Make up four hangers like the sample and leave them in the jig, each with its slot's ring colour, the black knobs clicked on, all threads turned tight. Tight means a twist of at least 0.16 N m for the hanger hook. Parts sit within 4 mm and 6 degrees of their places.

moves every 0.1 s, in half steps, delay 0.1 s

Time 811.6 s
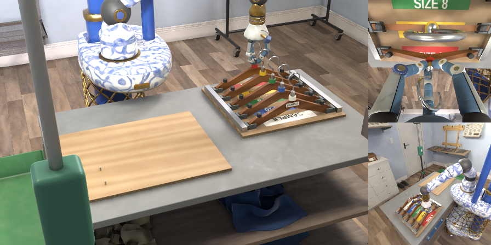C530 R561700705500600500402500518010t500488646i512507647m488503646e494598730

hold
Rt500505498i492495496m507498497
R500502500500500500500t500502499i497498499m502499499
R500502500500502500500t500499500i501500500m499500500
R500502500500500500500t500499500i501501500
R500502500500490500500t500498500i501501500m498501500
R500500500500452500500t500497499i501501499m498501499
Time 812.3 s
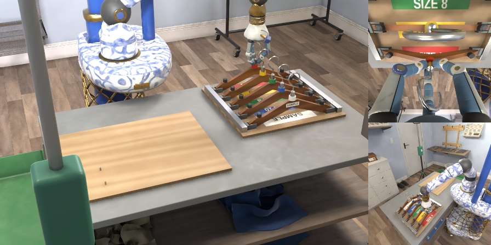C530 R561700705500600500402501519013t500486646i514508647m487503647e494598730

R500500500500412500500t500497499i502501499m498501499
R499500498500394500500t500499500
R499498498500392500500m498501500
R499498498500392500500t500500501m499503501
R500498500500392500500t500499501m499504501
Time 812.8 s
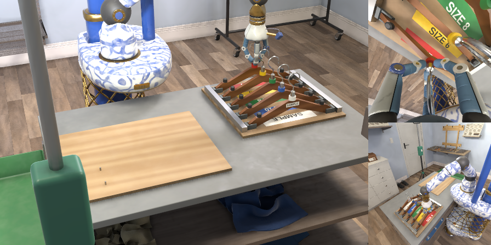C530 R561701705500600499417500444018t500484645i516509646m485504646e493595724

R500498500500392500500t500498501
R499498498502394499500m500502500
R499500498503394500500m500502500
R500500500500392500500e500498476
R500498500500392500500
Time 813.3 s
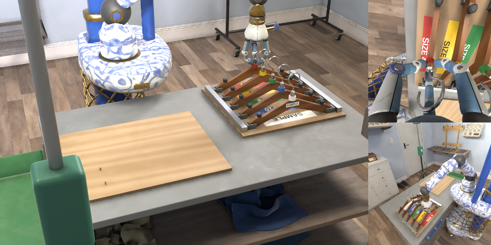C530 R560701705500600500506500400020t500482647i516509646m484508646e493593715

R499498498500392500500
R499498498501392502500
R500500500501392502500
R500500500500392500500
R500500500500392500500
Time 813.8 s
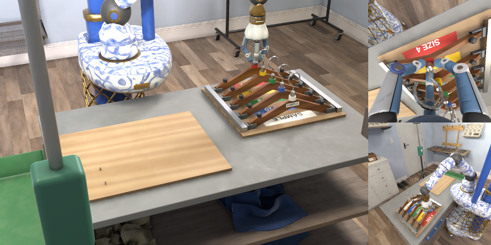C530 R561700705500600499584500446021t500482647i516509646m484509646e493592707

R500498500501392502500
R500498500501394502500
R499500498502394499500
R499500498502392499500
R500498500500392500500
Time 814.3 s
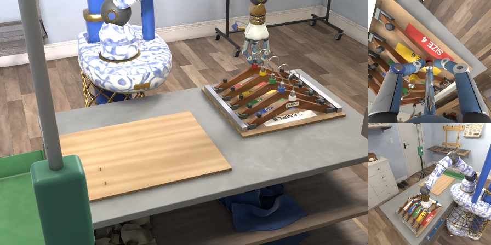C530 R561700705500600499584500555021t500482647i516509646m484509646e493593698

R500498500500392500500
R500500500501392502500
R499500498501392502500e501508477
R500500500500392500500
R498500501500392500500
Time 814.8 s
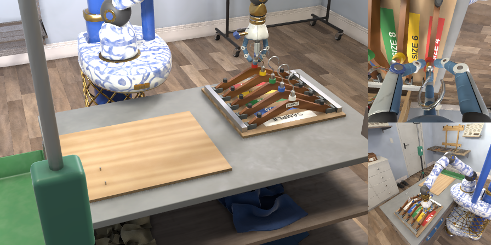C530 R561700705500600500494500600021t500482647i516509646m484509646e493595690

R499498498500394500500
R500498497502394499500
R500500500501392502500
R500500500500392500500
R498500501500392500500
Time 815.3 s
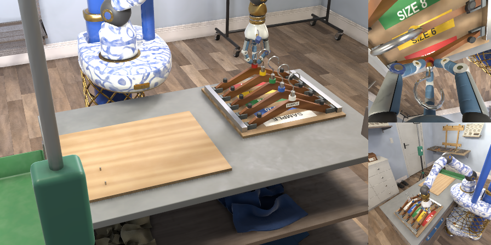C530 R561700704500600499411500546021t500482647i516509646m484509646e493599682

R499498498500398500500
R500500500501432502500
R500500500503468500500
hold
R500500500500498500500
